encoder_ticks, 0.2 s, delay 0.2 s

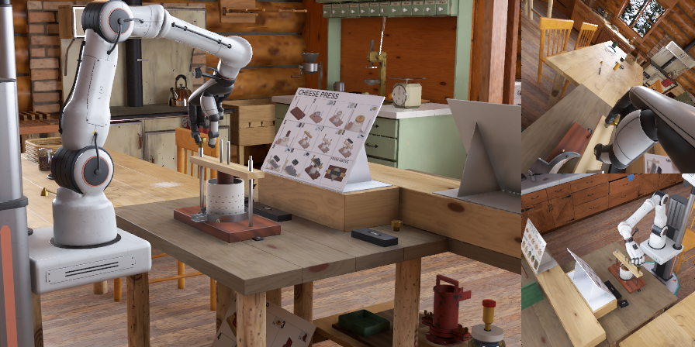R joints -7 8 99 14 86 -120, 527 191 247, 0 0 -100, 1 100 0, 32, tips 22 27 177, 23 98 177, 9 62 105, -14 57 94, -30 55 85. Torso joints 453. Base. Camera -691 -1715 567, 59 79 -18, 80 -60 0
1973,2134,3177,2207,3025,687,32,22,27,177,23,98,177,9,62,105,-14,57,94,-30,55,85,453,0,0,2048

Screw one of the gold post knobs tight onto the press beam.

1946,2188,3110,2191,3054,675,36,21,27,177,21,108,178,8,62,105,-14,57,94,-30,55,84,453,0,0,2048
